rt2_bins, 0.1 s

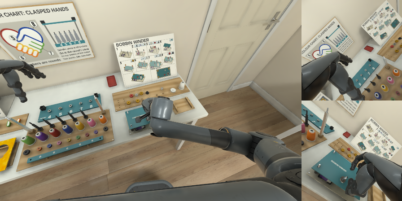R 462 -24 101, 0 0 -100, 97 24 0, 13, tips 18 25 107, 26 66 108, 6 44 75, -13 40 67. L 479 400 325, 0 1 -100, -100 -1 0, 96, tips 17 13 122, 29 -106 123, 6 -107 125, -18 -107 121. Base. Head -5 52. Camera 124 -7 646, 61 -5 -79, -9 -100 0

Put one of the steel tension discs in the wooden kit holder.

0 128 128 128 128 128 128 220 127 123 130 128 133 131 128 128 130 128 128 129 128 128 128 128 128 128 0 128 128 128 128 128 128 128 128 128 128 128 128 128 128 128 128 128
